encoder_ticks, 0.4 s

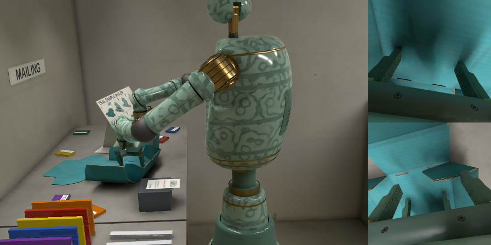R joints 68 17 -82 82 100 -105 3, 465 -60 93, -1 0 -100, -100 -8 1, 98. L joints 55 15 -73 69 88 -80 -15, 487 25 17, 2 -31 -95, 100 7 0, 90. Torso joints 433. Base. Camera -268 1458 634, 32 -91 -26, -95 -32 -5
2826,2243,1110,2981,3191,848,2080,98,2677,2216,1219,2832,3045,1137,1879,90,433,0,0,2048

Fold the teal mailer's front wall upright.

2823,2195,1130,2856,3155,882,1989,97,2667,2204,1215,2805,3037,1151,1861,90,432,0,0,2048
